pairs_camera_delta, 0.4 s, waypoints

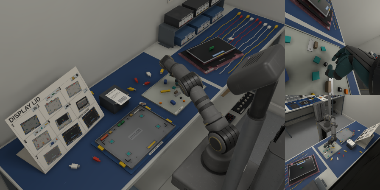R 225 -55 1731, -1 73 68, 98 -15 17, 8, tips 15 25 91, 15 54 92, 5 36 62. Base. Camera 1169, 0 -73 -68

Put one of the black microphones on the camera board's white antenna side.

position x=-1 y=+16 z=+20 rotation rx=+0.0 ry=+0.7 rz=+0.6 grip=+1 thumb thumb_x=+0 thumb_y=+0 thumb_z=+0 index index_x=+0 index_y=+0 index_z=+0 middle middle_x=+0 middle_y=+0 middle_z=-1 | base forward=+0 left=+0 turn_left=+0.0
